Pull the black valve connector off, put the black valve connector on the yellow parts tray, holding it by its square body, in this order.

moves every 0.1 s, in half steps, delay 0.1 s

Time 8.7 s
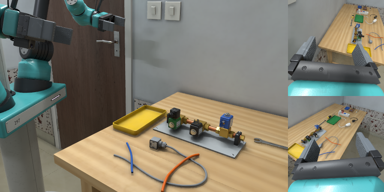C520 R456520395598519490495478403094 L472525545592520466462515408094

hold
R508506506500496502500
R520514516503488503500
R535524525505480503500
R545530533505474505500
R552534539506470509500
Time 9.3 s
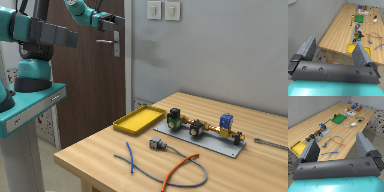C520 R463525400598522504508481402094 L472525545592520466463515408094

R558536544507468511500
R560538545505466511500
R562538545503466514497
R562540545501468514500
R563540547500468516495
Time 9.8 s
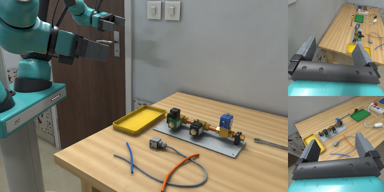C520 R478534411590531532537488408091 L472525545592520466463515408094

R565540548498470519500
R564540546494472518494
R564544546492472520500
R565546548491474523494
R567548548487478524500
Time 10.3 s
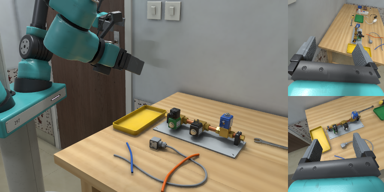C520 R495546424570547554563494423076 L472525545592520466463515408094

R566548546485480524494
R564550544483482525500
R564554544479484525494
R562556543477488524500
R557558542477490524495
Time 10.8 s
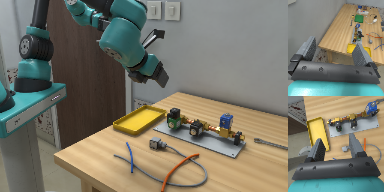C520 R513560436546570555577499436062 L472525545592520466463515408094

R550556537476494520500
R545552533476496518500
R535546527479498515500
R525538519482500510500
R518526514487500507500
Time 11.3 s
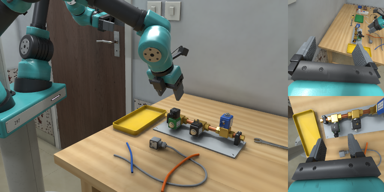C520 R525575446529587539580500440057 L472525545592520466463515408094

R510516508493500504500
R505508503
R502502501498500500500
hold
hold
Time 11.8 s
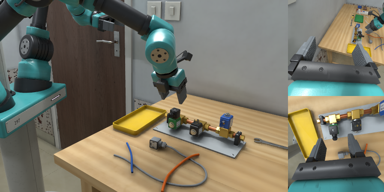C520 R527577447527589536580500441057 L472525545592520466462515408094

R498502500500500500497
R500514508
R503528514
R505538519
R505544521502502500495
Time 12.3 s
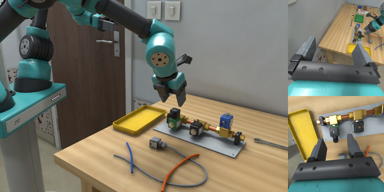C520 R527581449527589536580500441054 L472525545592520466462515408094

R507544521
R509542519500500500500
R508536517
R509528510500500500495
R506520507
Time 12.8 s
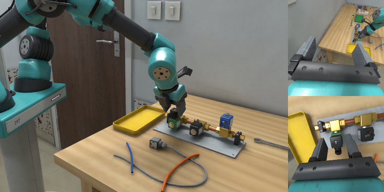C520 R529592454527589536580500440045 L472525545592520466462515408094

R503510505
R500504502
R500502500
R500500500500500500460
R500500500500500500460
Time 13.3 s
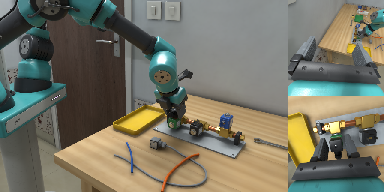C520 R530594455527589536580500440040 L472525545592520466462515408094

R500500500500500500465
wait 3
R498496500
R498488500
R498478500
R498466500
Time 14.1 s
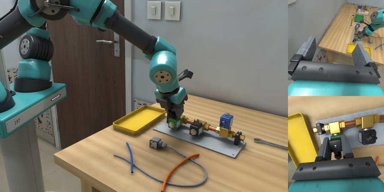C520 R530594455527589536580500440027 L472525545592520466462515408094

R498456500
R498454500
R500468500
R500478500
R502488500
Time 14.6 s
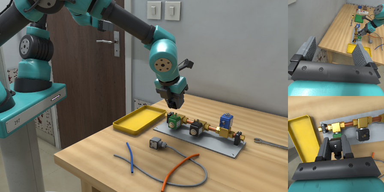C520 R530585455527589536580500440027 L472525545592520466462515408094

hold
hold
hold
R482500512
R463500527
R446498540
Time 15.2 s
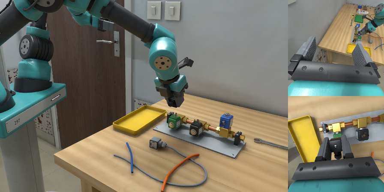C520 R529584456527589536580501440027 L472525545592520466462515408094

R435502546
R428506550
R428514552
R433530547
R442548543
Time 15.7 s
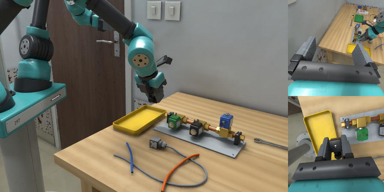C520 R511585468527589536580500440027 L472525545592520466462515408094

R461564528
R481570515
R493564504
R498550500
R500536498
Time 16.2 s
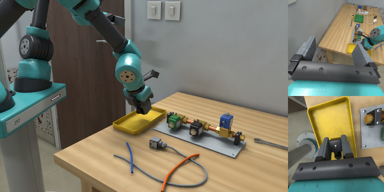C520 R502601475527589536580500440027 L472525545592520466462515408094

R500524500
R500514500
R500508500
hold
hold
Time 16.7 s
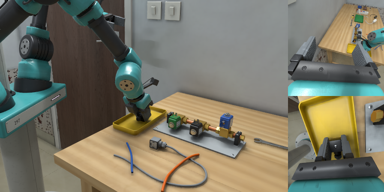C520 R502607475527589536580500440027 L472525545592520466462515408094

R500504500500500500513
hold
hold
hold
R500492500
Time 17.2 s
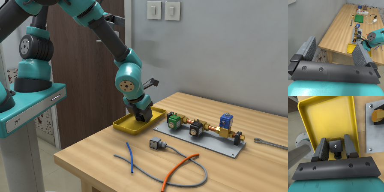C520 R502608475527589536580501440040 L472525545592520466462515408094

R497478497
R494456491500500500512
R490430486
R488416484500500500530
R486416485
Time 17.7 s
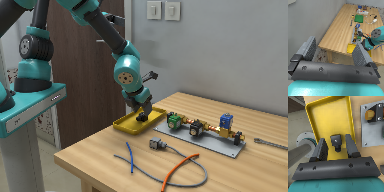C520 R501598473527589536580500440051 L472525545592520466462515408094

R489428486500500500534
R493448489
R497470495
hold
R500498500
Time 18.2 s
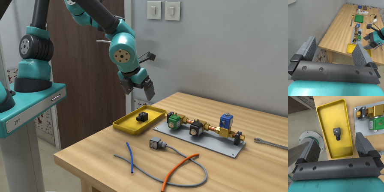C520 R498582470527589536580500440094 L472525545592520466462515408094

hold
hold
hold
hold
hold
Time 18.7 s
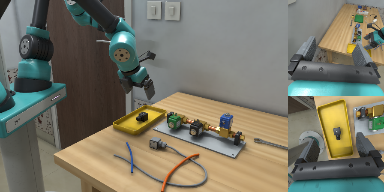C520 R498581470527589536580500440094 L472525545592520466462515408094

hold
hold
hold
hold
hold
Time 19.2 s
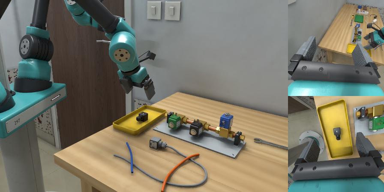C520 R498581470527589536580500440094 L472525545592520466462515408094

done
